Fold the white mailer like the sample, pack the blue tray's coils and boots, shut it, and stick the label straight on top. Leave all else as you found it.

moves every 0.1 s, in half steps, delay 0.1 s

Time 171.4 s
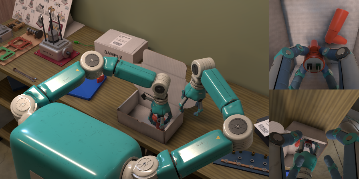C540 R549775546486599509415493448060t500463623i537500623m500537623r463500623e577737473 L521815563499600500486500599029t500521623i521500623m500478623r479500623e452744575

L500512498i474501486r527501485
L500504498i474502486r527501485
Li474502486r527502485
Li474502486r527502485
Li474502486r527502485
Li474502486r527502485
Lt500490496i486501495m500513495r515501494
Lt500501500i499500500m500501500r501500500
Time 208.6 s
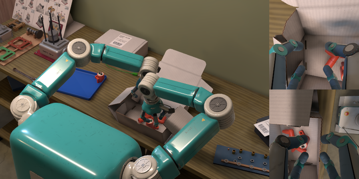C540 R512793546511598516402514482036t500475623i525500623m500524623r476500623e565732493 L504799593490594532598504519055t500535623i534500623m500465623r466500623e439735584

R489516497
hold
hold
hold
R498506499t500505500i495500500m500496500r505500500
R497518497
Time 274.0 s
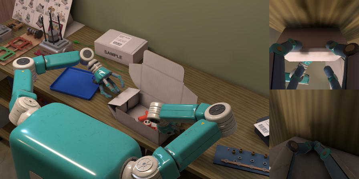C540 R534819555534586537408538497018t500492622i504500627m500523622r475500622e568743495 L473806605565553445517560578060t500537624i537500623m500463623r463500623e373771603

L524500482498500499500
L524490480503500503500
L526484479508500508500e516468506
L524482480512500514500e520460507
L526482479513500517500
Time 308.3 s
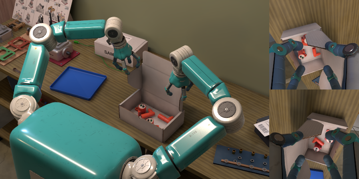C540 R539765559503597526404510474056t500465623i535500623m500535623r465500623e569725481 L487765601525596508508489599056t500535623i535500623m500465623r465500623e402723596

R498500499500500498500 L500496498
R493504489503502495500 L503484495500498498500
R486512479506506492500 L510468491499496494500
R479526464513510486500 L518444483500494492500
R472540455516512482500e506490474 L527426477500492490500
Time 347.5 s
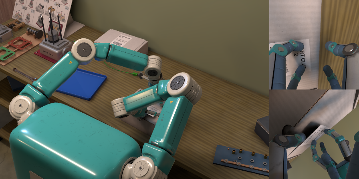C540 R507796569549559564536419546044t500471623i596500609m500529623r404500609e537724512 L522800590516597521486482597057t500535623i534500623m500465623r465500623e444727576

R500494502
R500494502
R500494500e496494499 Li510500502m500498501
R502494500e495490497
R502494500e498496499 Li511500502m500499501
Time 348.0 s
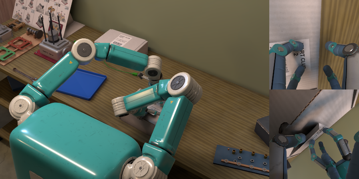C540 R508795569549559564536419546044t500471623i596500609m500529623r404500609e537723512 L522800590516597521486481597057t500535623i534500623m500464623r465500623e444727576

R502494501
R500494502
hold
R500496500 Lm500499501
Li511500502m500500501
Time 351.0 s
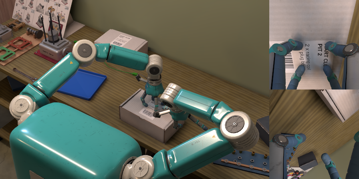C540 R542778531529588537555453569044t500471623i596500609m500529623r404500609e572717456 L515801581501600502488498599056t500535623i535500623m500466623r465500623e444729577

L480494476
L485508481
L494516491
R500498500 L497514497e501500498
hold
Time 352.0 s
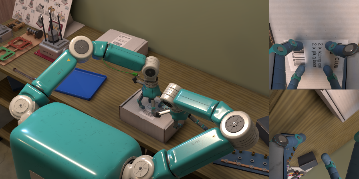C540 R542778532529588537555453569044t500471623i596500609m500529623r404500609e571717456 L511800576501600502488498599056t500535623i535500623m500466623r465500623e440725578

L491512488
L494516493
L497512497
L498510499
hold
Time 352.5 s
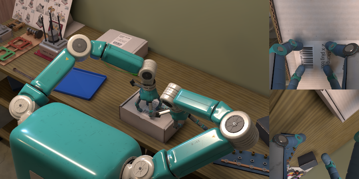C540 R542777531529588537555453569044t500471623i596500609m500529623r404500609e571717456 L509802574502600503488498599056t500535623i535500623m500466623r465500623e440725578

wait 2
L498502499t500499500
L498494499
L496480501
L493464504498500500500e489484499
L480454511e478476503
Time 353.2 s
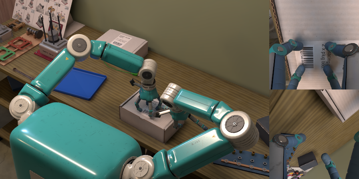C540 R542778532529588537555453569044t500471623i596500609m500529623r404500609e571717456 L509799574501600502488498599055t500534623i535500623m500466623r465500623e439723578

L465452523499500502500e466474513
L448454538t500501500e446472524
L432460548e431472530
L420464553e421474530
L419466555e419480529
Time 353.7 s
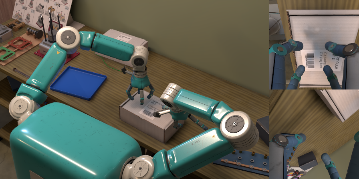C540 R542777532529588537555453569044t500471623i596500609m500529623r404500609e571717456 L495788583500600501488499599056t500535623i535500623m500466623r465500623e423716584

L428468549e425484523
L438474542e438488516
L454482530
L470488520
L485492508
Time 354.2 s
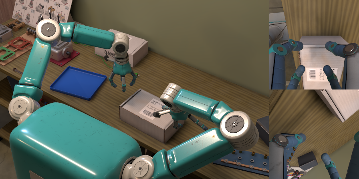C540 R542777531529588537555453569044t500471623i596500609m500529623r404500609e571717456 L479782594500600500488500599056t500535623i535500623m500466623r465500623e408713588

L496494501
hold
hold
hold
hold
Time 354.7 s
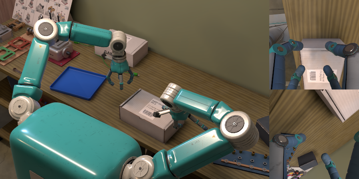C540 R542777532529588537555453569044t500471623i596500609m500529623r404500609e571717456 L478782595500600500488500599056t500535623i535500623m500466623r465500623e407713588

hold
hold
hold
L500498498
hold
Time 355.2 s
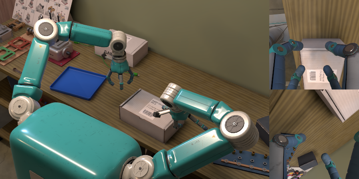C540 R542777531529588537555453569044t500471623i596500609m500529623r404500609e571717456 L478782595500600500488500599056t500535623i535500623m500466623r465500623e407713588

done
